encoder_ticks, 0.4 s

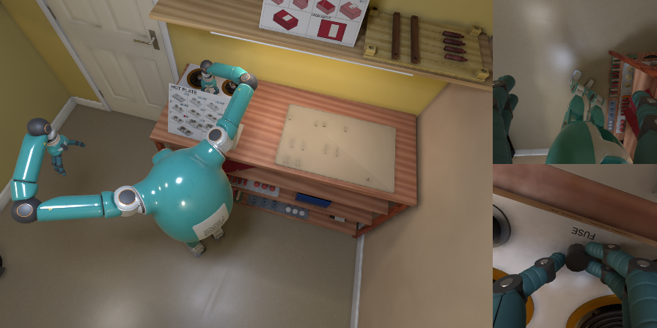R joints 90 90 -95 90 -76 73 143, 444 -477 952, 1 -1 -100, 60 80 0, 21, tips 0 -19 145, 12 20 147, -12 18 146. L joints 110 90 -71 108 -62 106 -15, 362 320 1188, 0 0 -100, 47 -88 0, 126, tips 0 75 145, 12 -74 147, -12 -74 147. Torso joints 486. Base. Camera -570 153 2313, 33 -32 -89, -65 -76 3
3067,3073,969,3074,1181,2874,3675,21,0,-19,145,12,20,147,-12,18,146,3296,3078,1243,3282,1345,3258,1879,126,0,75,145,12,-74,147,-12,-74,147,486,0,0,2048

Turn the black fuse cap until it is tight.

3065,3065,970,3065,1181,2876,3166,30,0,-24,145,12,23,147,-12,23,146,3294,3076,1242,3281,1344,3257,1878,126,0,75,145,12,-74,147,-12,-74,147,486,0,0,2048
